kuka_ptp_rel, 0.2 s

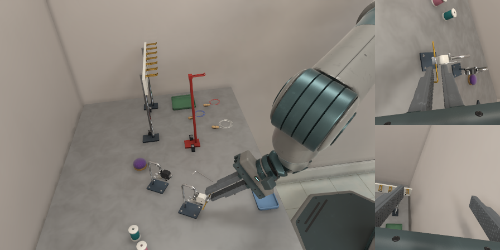R joints 139 20 -117 115 51 -46 -98, 676 49 640, 84 40 -37, 51 -82 28, 128. L joints 50 90 -123 128 -29 -73 38, 335 616 81, 66 48 -58, 57 19 80, 16. Torso joints 820. Camera -49 1059 769, 58 -56 -59, -73 -67 -8

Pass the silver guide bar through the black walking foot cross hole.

L: PTP_REL {A1 -0.17, A2 0.33, A3 -0.14, A4 0.79, A5 -0.29, A6 -0.51, A7 -0.14}
